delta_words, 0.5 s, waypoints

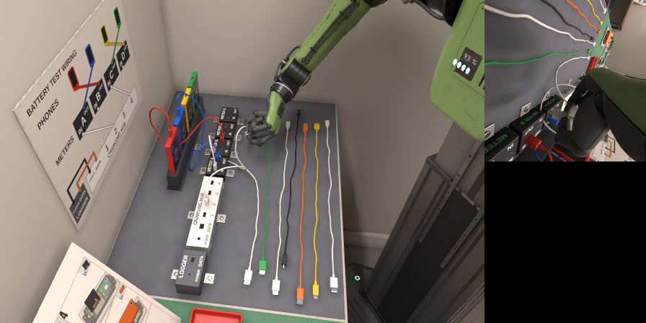R 5 745 805, -89 44 -13, 25 22 -94, 2, tips 18 35 106, 18 58 108, 6 45 62, -11 43 56. Base. Camera 824, 0 73 69, 100 0 0

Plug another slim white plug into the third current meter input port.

R left 22 down 4 away 52 tipnear 18 cw 10 tipright 3 close 2t500508496i501492495m500500500r500500500 B500500500
